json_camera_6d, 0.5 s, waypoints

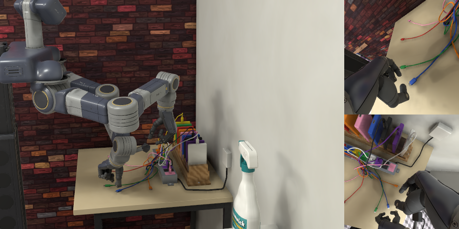R -65 93 1731, -65 69 32, 76 63 18, 10, tips 15 29 124, 15 64 125, 6 43 74, -10 40 66, -21 39 60. L -219 266 1735, -4 94 33, 54 30 -79, 11, tips 17 -29 106, 17 -66 108, 6 -44 74, -10 -40 66, -21 -39 60. Base. Camera 739, -1 -97 -26
{"right": {"position": [-0.065, 0.093, 1.731], "rotation": [0.083, -0.358, 0.930, 0.755, 0.631, 0.176], "gripper": 0.010, "thumb": [0.015, 0.029, 0.124], "index": [0.015, 0.064, 0.125], "middle": [0.006, 0.043, 0.074], "ring": [-0.010, 0.040, 0.066], "little": [-0.021, 0.039, 0.060]}, "left": {"position": [-0.219, 0.266, 1.735], "rotation": [0.839, -0.150, 0.524, 0.543, 0.297, -0.785], "gripper": 0.011, "thumb": [0.017, -0.029, 0.106], "index": [0.017, -0.066, 0.108], "middle": [0.006, -0.044, 0.074], "ring": [-0.010, -0.040, 0.066], "little": [-0.021, -0.039, 0.060]}, "base": [0.000, 0.000, 0.000]}

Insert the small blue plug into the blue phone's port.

{"right": {"position": [-0.065, 0.094, 1.731], "rotation": [0.083, -0.358, 0.930, 0.754, 0.632, 0.176], "gripper": 0.010, "thumb": [0.014, 0.029, 0.125], "index": [0.015, 0.064, 0.125], "middle": [0.006, 0.043, 0.073], "ring": [-0.010, 0.040, 0.066], "little": [-0.021, 0.039, 0.060]}, "left": {"position": [-0.220, 0.266, 1.735], "rotation": [0.838, -0.150, 0.525, 0.544, 0.299, -0.784], "gripper": 0.012, "thumb": [0.017, -0.028, 0.107], "index": [0.017, -0.065, 0.108], "middle": [0.006, -0.043, 0.074], "ring": [-0.010, -0.041, 0.066], "little": [-0.021, -0.039, 0.060]}, "base": [0.000, 0.000, 0.000]}
